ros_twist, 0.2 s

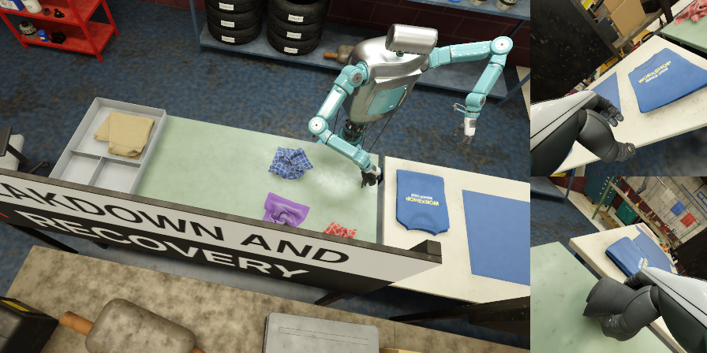R 471 -223 73, 0 -1 -100, 45 89 -1, 29, tips 15 25 125, 21 69 125, 4 69 125. L 462 279 223, 0 0 -100, -98 19 0, 44, tips 15 -18 124, 21 -76 125, 4 -76 126. Base. Camera 1024 -1097 1585, -42 19 -89, 32 95 5

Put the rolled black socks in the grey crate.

right_twist: {linear: {x: 0.030, y: -0.035, z: 0.131}, angular: {x: 0.00, y: -0.03, z: -0.64}}
right_gripper: {position: 0.028}
right_thumb: {thumb_x: 0.000, thumb_y: 0.000, thumb_z: 0.000}
right_index: {index_x: 0.000, index_y: 0.000, index_z: 0.000}
right_middle: {middle_x: 0.000, middle_y: 0.000, middle_z: 0.000}
left_twist: {linear: {x: 0.000, y: 0.000, z: 0.000}, angular: {x: 0.00, y: 0.00, z: 0.00}}
left_gripper: {position: 0.044}
left_thumb: {thumb_x: 0.000, thumb_y: 0.000, thumb_z: 0.000}
left_index: {index_x: 0.000, index_y: 0.000, index_z: 0.000}
left_middle: {middle_x: 0.000, middle_y: 0.000, middle_z: 0.000}
cmd_vel: {linear: {x: 0.000, y: 0.000}, angular: {z: 0.00}}
